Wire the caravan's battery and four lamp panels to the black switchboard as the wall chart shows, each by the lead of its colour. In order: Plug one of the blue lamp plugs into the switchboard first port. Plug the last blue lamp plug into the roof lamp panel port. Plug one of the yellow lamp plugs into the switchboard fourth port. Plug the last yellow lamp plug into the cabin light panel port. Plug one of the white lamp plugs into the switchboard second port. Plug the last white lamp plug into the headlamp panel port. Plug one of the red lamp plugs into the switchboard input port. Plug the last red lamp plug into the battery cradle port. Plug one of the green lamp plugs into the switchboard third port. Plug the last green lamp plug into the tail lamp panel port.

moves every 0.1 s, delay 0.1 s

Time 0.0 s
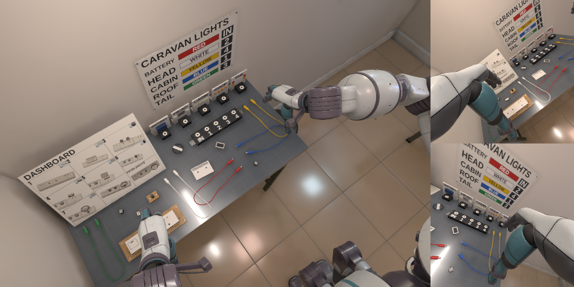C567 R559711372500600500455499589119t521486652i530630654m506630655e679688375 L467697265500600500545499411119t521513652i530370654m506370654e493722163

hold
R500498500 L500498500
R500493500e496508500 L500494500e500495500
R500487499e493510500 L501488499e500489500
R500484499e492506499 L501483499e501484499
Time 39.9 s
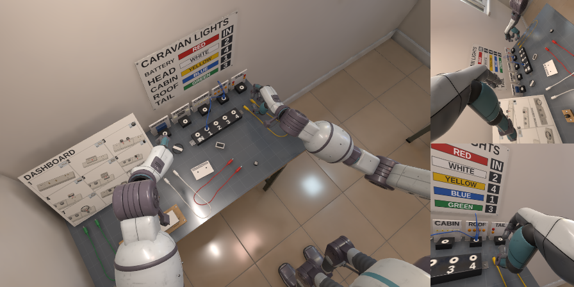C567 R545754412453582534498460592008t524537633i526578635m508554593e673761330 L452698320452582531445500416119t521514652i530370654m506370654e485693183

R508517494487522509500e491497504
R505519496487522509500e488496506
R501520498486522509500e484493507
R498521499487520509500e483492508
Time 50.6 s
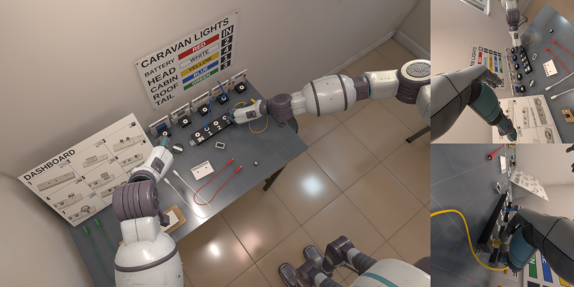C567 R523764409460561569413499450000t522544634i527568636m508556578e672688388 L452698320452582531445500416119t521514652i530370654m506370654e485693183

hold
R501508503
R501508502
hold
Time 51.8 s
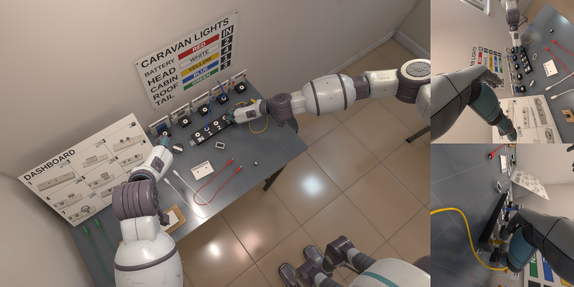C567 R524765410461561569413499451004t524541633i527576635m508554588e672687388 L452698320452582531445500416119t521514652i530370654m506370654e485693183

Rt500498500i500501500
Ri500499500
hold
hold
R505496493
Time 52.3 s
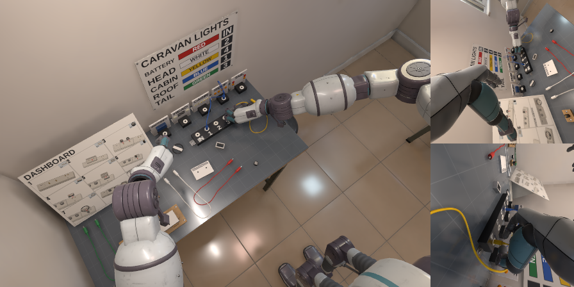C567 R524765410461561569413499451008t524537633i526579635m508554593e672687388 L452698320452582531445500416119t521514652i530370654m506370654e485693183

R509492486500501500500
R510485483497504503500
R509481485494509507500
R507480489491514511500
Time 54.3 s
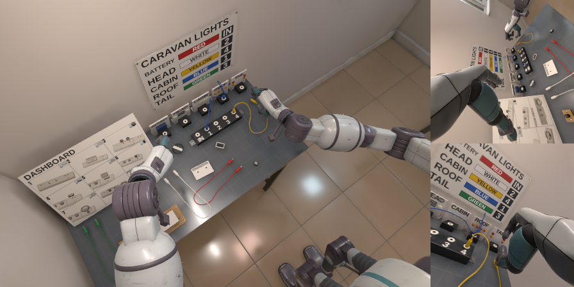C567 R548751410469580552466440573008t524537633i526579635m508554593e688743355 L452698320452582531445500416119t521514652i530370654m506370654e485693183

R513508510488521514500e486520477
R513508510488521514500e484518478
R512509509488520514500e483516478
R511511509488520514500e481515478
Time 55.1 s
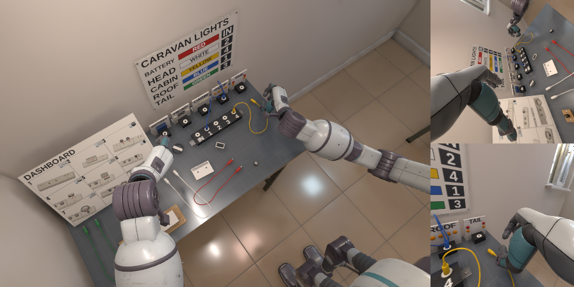C567 R558759418460582541536472589008t524537633i526579635m508554593e676757337 L452698320452582531445500416119t521514652i530370654m506370654e485693183

R499518503488520514500e483496503
R497518503490517512500e487494506
R496519502492513509500e487498500
R496520502495507504500
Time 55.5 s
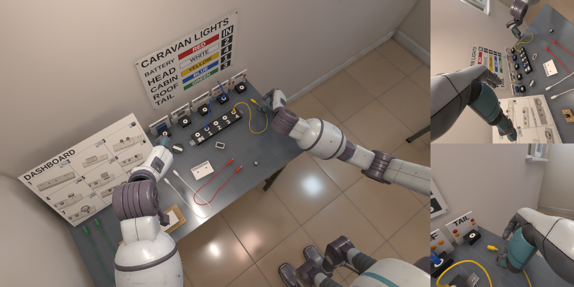C567 R557767419454579540562496579008t524537633i526579635m508554593e669757335 L452698320452582531445500416119t521514652i530370654m506370654e485693183

R497519502498502501500
R498511501
hold
hold
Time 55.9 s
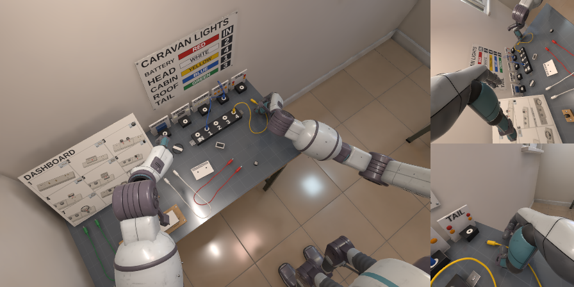C567 R556773420454580539565500576008t524537633i526579635m508554593e666758334 L452698320452582531445500416119t521514652i530370654m506370654e485693183

hold
R495502506
R491504512
R489507513
R490509510500501500500
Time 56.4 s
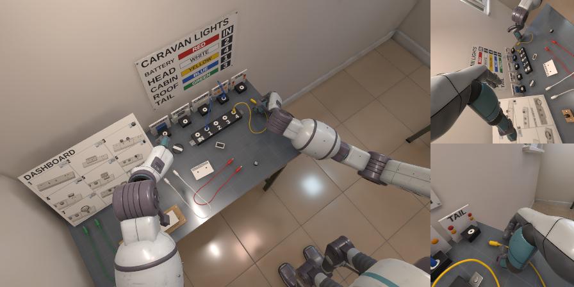C567 R554774422454580539564500576008t524537633i526579635m508554593e664757334 L452698320452582531445500416119t521514652i530370654m506370654e485693183

R494509506
R497508502500500500500e499498502
R500505500
R501503500
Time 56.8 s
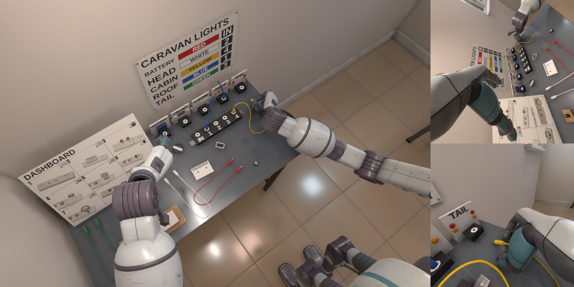C567 R551777425454580539565500576008t524538632i526579635m508554593e661756335 L452698320452582531445500416119t521514652i530370654m506370654e485693183

R500503500
Rt499500501
Rt499501501i500499501
Rt499504501i500496501
Ri500495500
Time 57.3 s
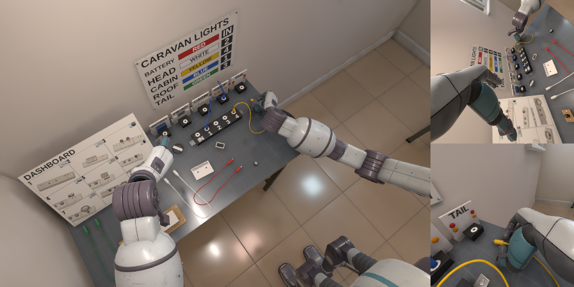C567 R551777425454580539565500576008t525538633i526578635m508554593e661756335 L452698320452582531445500416119t521514652i530370654m506370654e485693183

Ri501495500
Rt499503500i501495500
Rt499503500i501495500
Rt499503500i500495500
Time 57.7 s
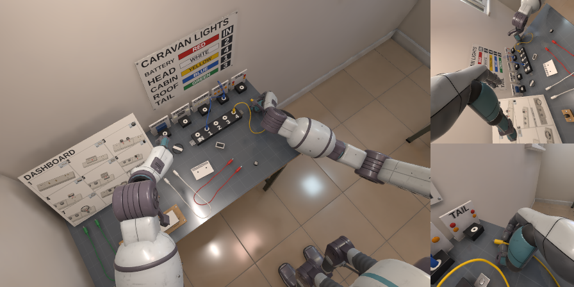C567 R551777425454580539565500576001t525541633i527572636m508554593e661756335 L452698320452582531445500416119t521514652i530370654m506370654e485693183

Rt499504500i500495500
Rt499504500i500499500
Rt499502499i500498498m500500499
Rt499503498i501497497m500500497
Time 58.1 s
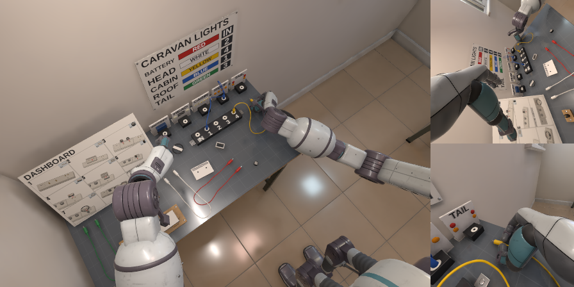C567 R551777425454580539565500576000t525543634i527569636m508554593e661756335 L452698320452582531445500416119t521514652i530370654m506370654e485693183

Rt499502498m500499496
Rt499504499i501496499m500500496
Rt499505499m500500496
Rt500506498i501495498m500500496
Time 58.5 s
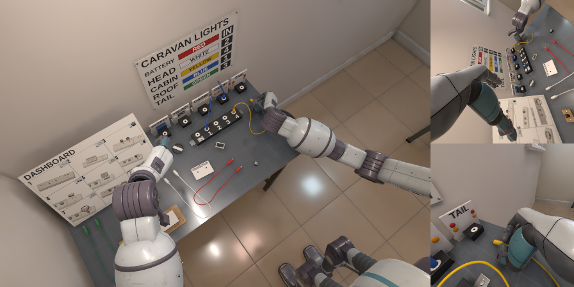C567 R551778425454580539565500576000t525542633i528568635m509554589e661756335 L452698320452582531445500416119t521514652i530370654m506370654e485693183

R500501500m500500496
R500492501t500507497i501494497m500500497
R500480501501498498500t500508497i501493497m500501497
R499472500505492494500m500501497
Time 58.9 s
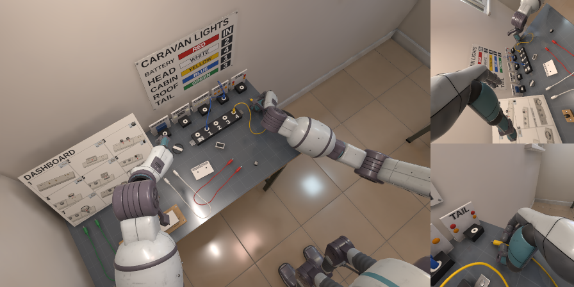C567 R551775425454580539565500576000t525543633i528568635m509554584e661756335 L452698320452582531445500416119t521514652i530370654m506370654e485693183

R499472499508486489500t500505498i500496498m500501497e513490519
R497473499510483486500m500501497e516487524
R493471499510481485500e515484525
R490471499510480485500t501506497i501495497e513483525
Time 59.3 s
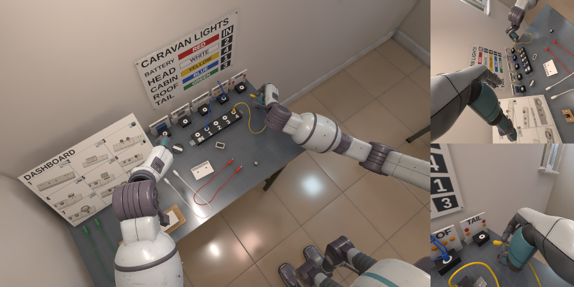C567 R550763425460582540546480586000t524543634i527568636m509555580e665752343 L452698320452582531445500416119t521514652i530370654m506370654e485693183

R489471499511480485500t501507497i501494497m500500499e512482525
R488473497511480485500t502508496i502493496e511481525
R486472497511480485500t502509496i502492496
R483474496511480485500t502510495i502491495
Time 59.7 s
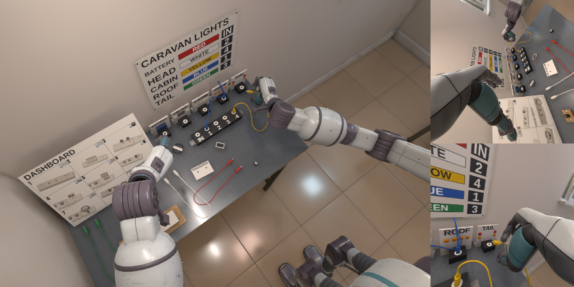C567 R546751424468584543513459590000t524543634i528568636m509556579e670744353 L452698320452582531445500416119t521514652i530370654m506370654e485693183

R480478495510480485500i501491495
R476483493510480485500e498477521
R473486492510480485500e496476520
R471491492510480485500e493477518
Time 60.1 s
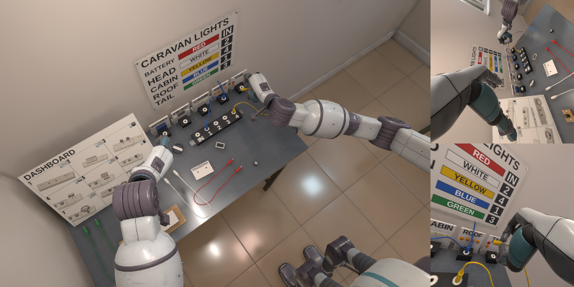C567 R537742422475584549476446581000t524543634i528568636m509556579e671735362 L452698320452582531445500416119t521514652i530370654m506370654e485693183

R470494492510480485500e492477516
R470498491510479485500e491478514
R470499491510479485500e490477514
R470501491510480485500e488476514
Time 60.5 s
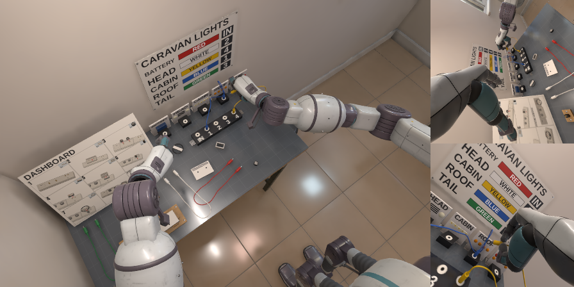C567 R524740419480581555442445560000t524543634i528568636m509556579e666725369 L452698320452582531445500416119t521514652i530370654m506370654e485693183

R469501491510480485500e486475513
R469502491510480485500e484474512
R470503490510479485500e483472511
R470505490510479485500e481470510
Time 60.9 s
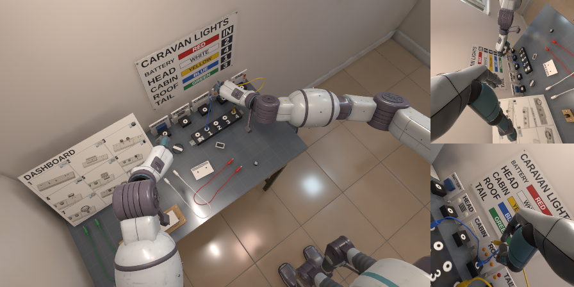C567 R512741415482576563417454531000t524543634i528568636m509556579e660714375 L452698320452582531445500416119t521514652i530370654m506370654e485693183

R470505491510480485500e478468509
R471510492509480485500e476469507
R472513493509480485500e475468505
R477518496509480485500
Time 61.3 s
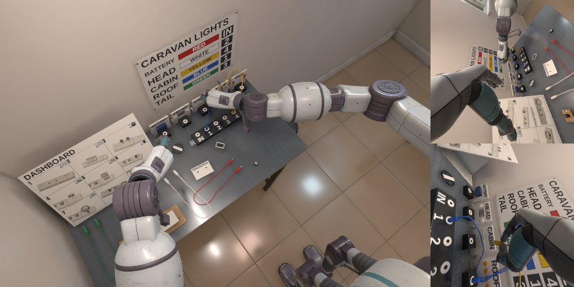C567 R499744412480570569404473499000t524543634i528568636m509556579e650702378 L452698320452582531445500416119t521514652i530370654m506370654e485693183

R482523498509480485500
R489525502508482487500
R494523504506486489500
R498522506503492494500
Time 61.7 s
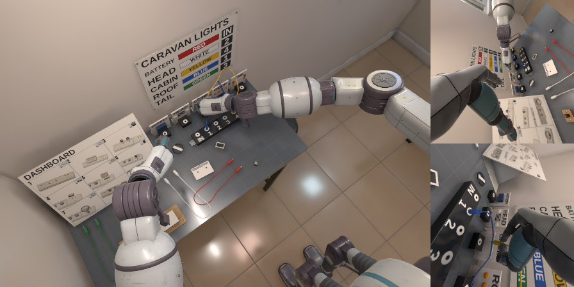C567 R492754412475564572404496471000t524543634i528568636m509556579e641690379 L452698320452582531445500416119t521514652i530370654m506370654e485693183

R498519505
R500514502
Rt500507497i501493497
Rt500505498i501495498
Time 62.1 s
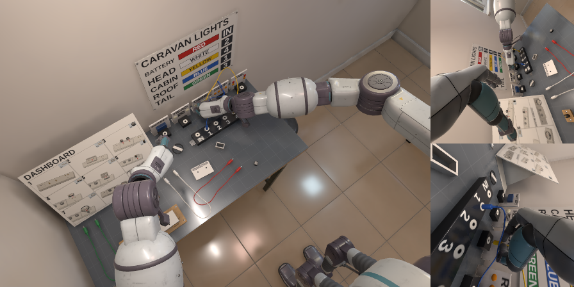C567 R492760414474564572406500466000t524543634i528568636m509556579e638690378 L452698320452582531445500416119t521514652i530370654m506370654e485693183

hold
R500500500500500499500t501507497i501494497
R498500499500500498500t501510496i501491495m500500501
R497500498499500497500i502490494
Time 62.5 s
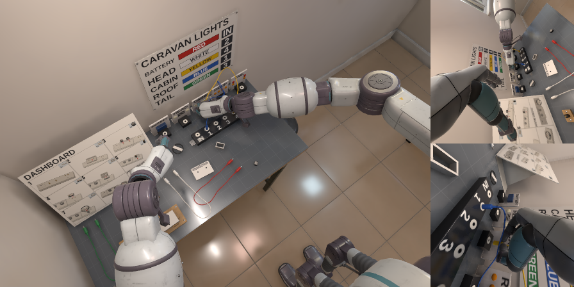C567 R492760414475564572406500466000t524543634i527567636m509556579e637689378 L452698320452582531445500416119t521514652i530370654m506370654e485693183

R498500498t501511495
Rm500500499
hold
hold
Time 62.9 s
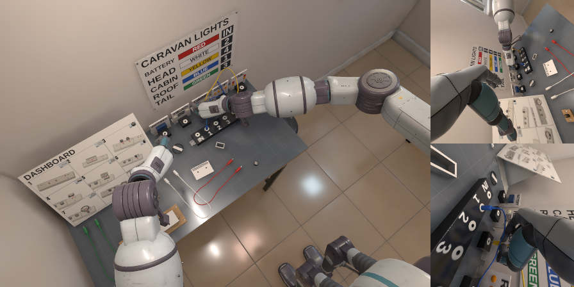C567 R491760413476565572406502466000t524543634i528567636m509556579e636687378 L452698320452582531445500416119t521514652i530370654m506370654e485693183

R498502500502500502500
R497503500504500503500e502513497
R498504500504500502500t502512494i502489494
R499502500t502511495
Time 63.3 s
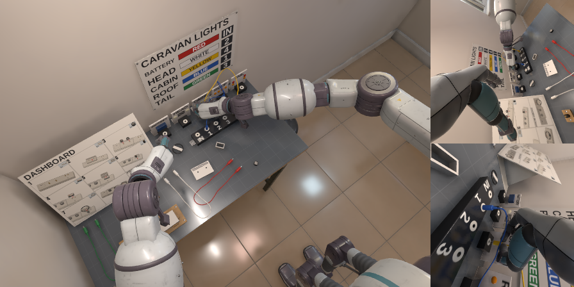C567 R490761413474562574406501466000t524543634i528567636m509556579e636690377 L452698320452582531445500416119t521514652i530370654m506370654e485693183

R500504500
R500505500
R500505500
R500505500
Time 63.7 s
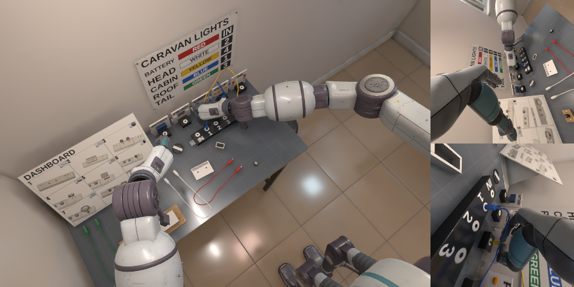C567 R490762414474561575406501466000t524543634i530567636m509556579e636692376 L452698320452582531445500416119t521514652i530370654m506370654e485693183

R500505500
R501507500t501513494i500488493
Rt503515492i501486491
Rt503517491i502484490
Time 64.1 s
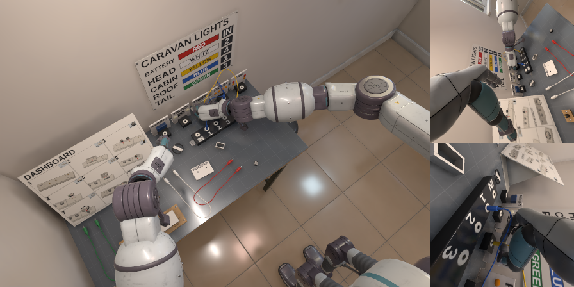C567 R490764413474561575406501466000t522543634i527567636m509556579e635693376 L452698320452582531445500416119t521514652i530370654m506370654e485693183

Rt504519490i504482489
Rt504521488i504481487
Rt505522488i505480487
R500505502
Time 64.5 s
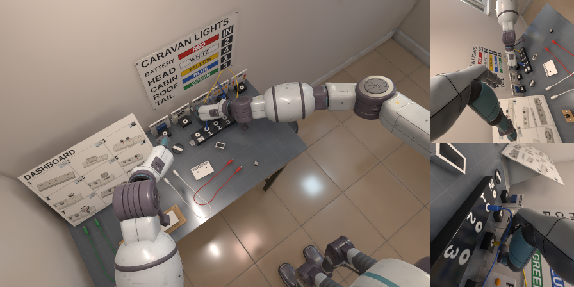C567 R490764413474561575406501466000t522543634i528567636m509556578e636693376 L452698320452582531445500416119t521514652i530370654m506370654e485693183

R501508502
R501510502
R501510502
R501510502
